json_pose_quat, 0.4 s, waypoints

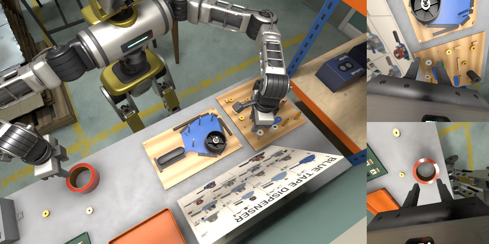R 264 -406 1005, 0 0 -100, -96 29 0, 44. L 518 176 982, 1 -1 -100, -77 63 -1, 39. Base. Camera 653 -209 1659, -38 26 -89, 61 79 -3
{"right": {"position": [0.264, -0.406, 1.005], "rotation": [0.000, -0.597, 0.803, -0.001], "gripper": 0.044}, "left": {"position": [0.518, 0.176, 0.982], "rotation": [0.001, -0.428, 0.904, -0.005], "gripper": 0.039}, "base": [0.000, 0.000, 0.000]}

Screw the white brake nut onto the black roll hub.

{"left": {"position": [0.539, 0.224, 0.955], "rotation": [0.000, -0.695, 0.719, -0.001]}}
